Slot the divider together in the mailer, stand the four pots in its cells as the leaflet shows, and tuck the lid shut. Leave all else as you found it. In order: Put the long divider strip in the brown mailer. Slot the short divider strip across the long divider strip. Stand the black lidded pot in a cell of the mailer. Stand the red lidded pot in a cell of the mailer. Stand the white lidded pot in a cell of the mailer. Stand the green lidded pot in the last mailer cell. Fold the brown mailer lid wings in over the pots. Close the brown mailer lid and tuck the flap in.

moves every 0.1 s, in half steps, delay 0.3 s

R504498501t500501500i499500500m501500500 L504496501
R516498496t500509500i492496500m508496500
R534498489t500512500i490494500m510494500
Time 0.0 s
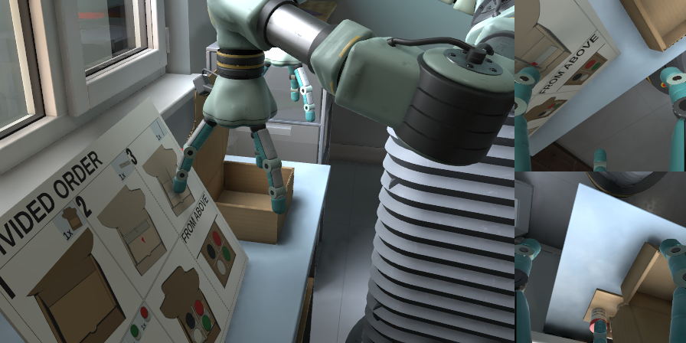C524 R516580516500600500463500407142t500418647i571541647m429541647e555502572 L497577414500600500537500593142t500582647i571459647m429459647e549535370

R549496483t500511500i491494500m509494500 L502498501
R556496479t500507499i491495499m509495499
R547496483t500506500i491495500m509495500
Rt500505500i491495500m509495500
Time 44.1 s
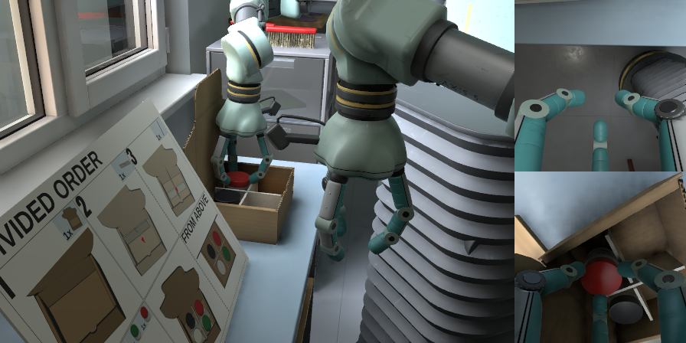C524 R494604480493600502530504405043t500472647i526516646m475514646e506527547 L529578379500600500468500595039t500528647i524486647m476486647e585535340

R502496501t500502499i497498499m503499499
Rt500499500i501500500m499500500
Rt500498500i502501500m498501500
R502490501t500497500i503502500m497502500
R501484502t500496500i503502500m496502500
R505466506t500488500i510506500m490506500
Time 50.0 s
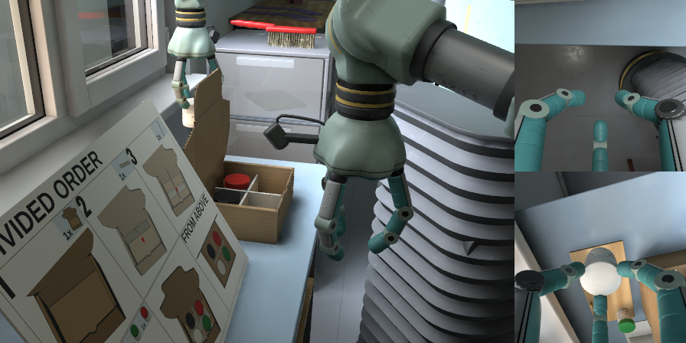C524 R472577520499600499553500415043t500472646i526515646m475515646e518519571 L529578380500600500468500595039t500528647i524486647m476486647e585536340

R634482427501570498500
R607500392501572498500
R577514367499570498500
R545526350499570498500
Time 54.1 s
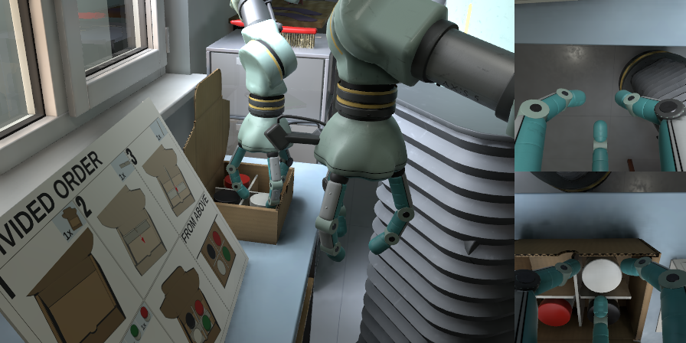C524 R506604460500600500432500426057t500463647i532518647m470518647e503515524 L529578379500600500468500595039t500528647i524486647m476486647e585535340

R507404581500528500500m499500500
R507406609500536500500
R508414626501542498500
R508420634501546498500
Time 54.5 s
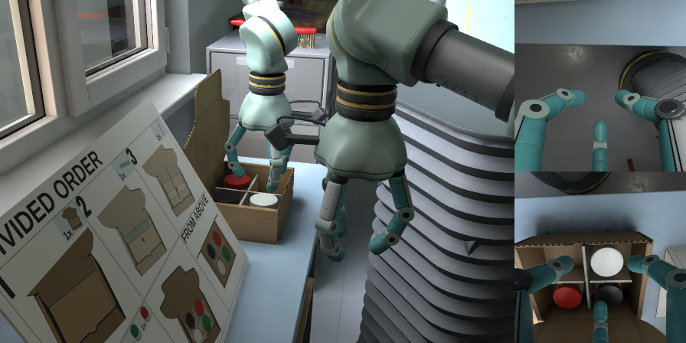C524 R506593464500600500429499430071t500457647i538522646m463522647e505508527 L529578379500600500468500595039t500528647i524486647m476486647e585535340

R507426638501548498500
R504428639502550499500e570486638
R492432639502550499500e571504632
R472436636502552499500e567526620
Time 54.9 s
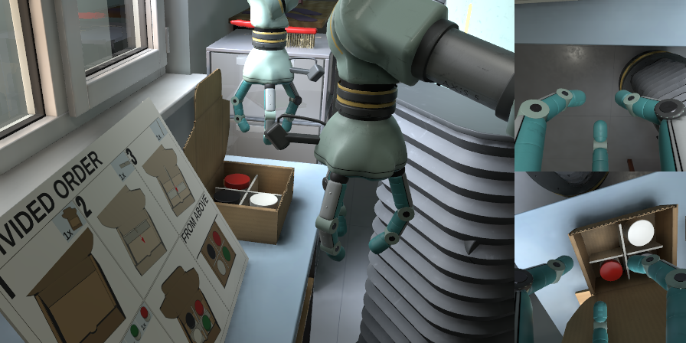C524 R507580483500600499414499448071t500456647i538522646m462522647e512498547 L529578379500600500468500595039t500528647i524486647m476486647e585535340

R439446620502554501500e551530588
R405460595502556501500
R374476558502556501500e490518499
R357492524502556499500e459514456
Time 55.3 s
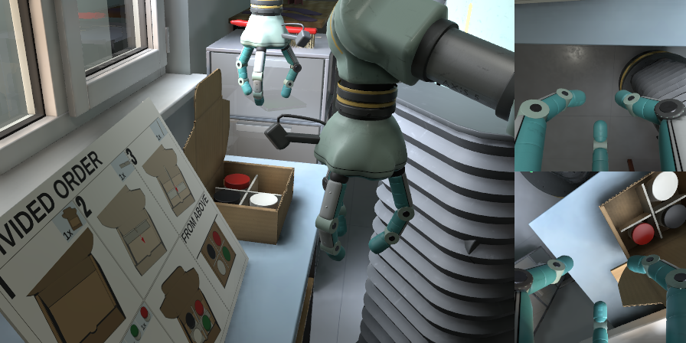C524 R505569505500600499403500474071t500456647i538522646m462522647e524497570 L529578379500600500468500595039t500528647i524486647m476486647e585535340

R352508491502556501500
R353520467502556501500
R362530446501556502500
R374536427501556502500e422528368
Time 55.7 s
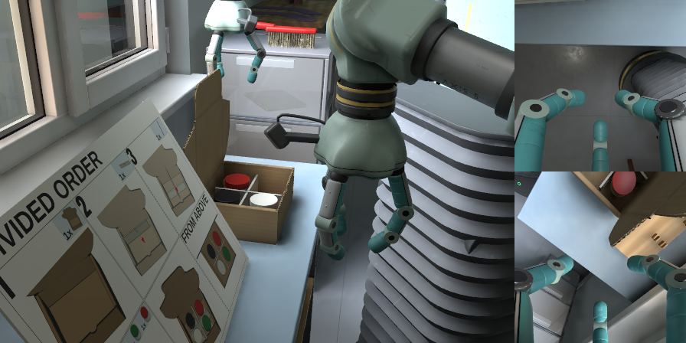C524 R485565515501600499400501505071t500456647i538522646m462522647e526501575 L529578380500600500468500595039t500528647i524486647m476486647e585535340

R394544406501554502500e428538362
R420552384501554502500
R451558369499552502500
R480560358499550504500e459544371
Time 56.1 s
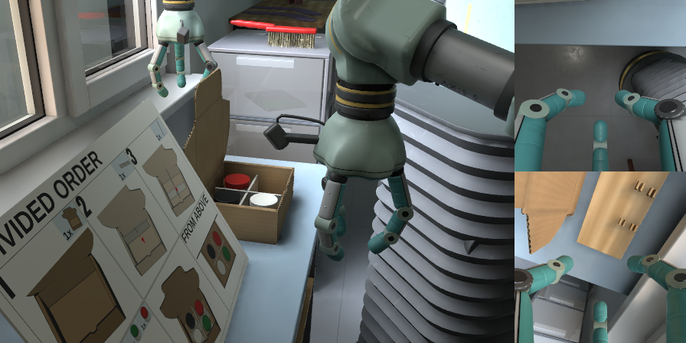C524 R463570507501600500407501536071t500456647i538522646m462522647e515502558 L529578379500600500468500595039t500528647i524486647m476486647e585535340

R504560355499548504500e471544381
R520560356499546504500
R528562362499544502500
R528560371499540502500
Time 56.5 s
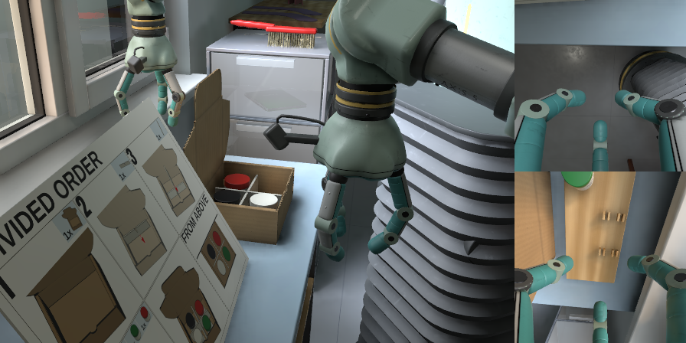C524 R454579486501600500421501561071t500456647i538522646m462522647e506508536 L529578379500600500468500595039t500528647i524486647m476486647e585535340

R525556388500534500500
R519548416500526500500
R514534446499516502500
R509520476
